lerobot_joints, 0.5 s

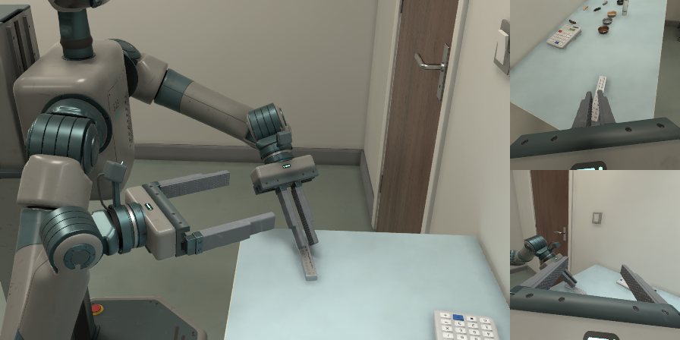R joints -8 41 69 142 -77 73 -4, 397 -423 243, 87 49 -7, 49 -87 -3, 128. L joints 62 1 -65 111 -133 81 -152, 521 -247 38, 29 -64 -71, -91 -41 0, 14. Torso joints 536. Camera 405 -1155 687, 1 88 -47, 100 -2 -1
{"right_j1.pos": -8.3, "right_j2.pos": 41.5, "right_j3.pos": 68.5, "right_j4.pos": 141.8, "right_j5.pos": -76.7, "right_j6.pos": 72.8, "right_j7.pos": -4.3, "right_grip.pos": 100, "left_j1.pos": 62.3, "left_j2.pos": 1.2, "left_j3.pos": -65.5, "left_j4.pos": 111.3, "left_j5.pos": -133.4, "left_j6.pos": 81.0, "left_j7.pos": -151.7, "left_grip.pos": 11, "t1.pos": 536.4}

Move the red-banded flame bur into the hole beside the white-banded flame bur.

{"right_j1.pos": -8.3, "right_j2.pos": 41.5, "right_j3.pos": 68.5, "right_j4.pos": 141.8, "right_j5.pos": -76.7, "right_j6.pos": 72.8, "right_j7.pos": -4.3, "right_grip.pos": 100, "left_j1.pos": 62.0, "left_j2.pos": 1.4, "left_j3.pos": -65.8, "left_j4.pos": 111.2, "left_j5.pos": -133.8, "left_j6.pos": 80.6, "left_j7.pos": -151.8, "left_grip.pos": 11, "t1.pos": 536.4}
